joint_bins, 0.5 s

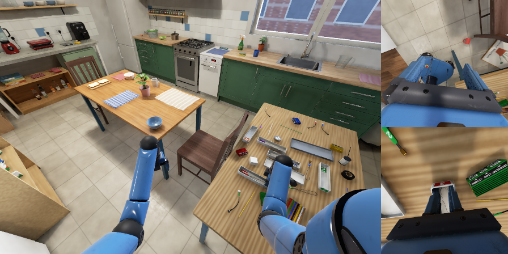R joints 43 20 74 0 -94 -86, 428 -540 17, 0 1 -100, -69 73 1, 22. L joints -16 25 90 0 -115 -151, 553 75 152, 1 -1 -100, 22 -98 1, 94. Torso joints 721. Base. Camera 112 -16 853, 72 -14 -68, -19 -98 0

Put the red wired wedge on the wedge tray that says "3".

128 121 171 128 99 128 168 128 128 128 128 128 128 255 128 128 128 128
